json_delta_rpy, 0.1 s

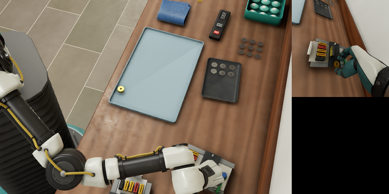R 455 -611 75, 0 0 -100, 98 17 0, 31, tips 15 24 124, 24 70 125, 7 70 125, -10 40 66, -21 39 60. Base. Camera 105 -886 1192, 25 48 -84, 88 -47 0

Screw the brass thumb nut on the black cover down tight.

{"arm": {"position": {"x": 1.0, "y": 0.7, "z": -0.1}, "rotation": {"roll": 0.4, "pitch": -0.2, "yaw": 6.4}}}
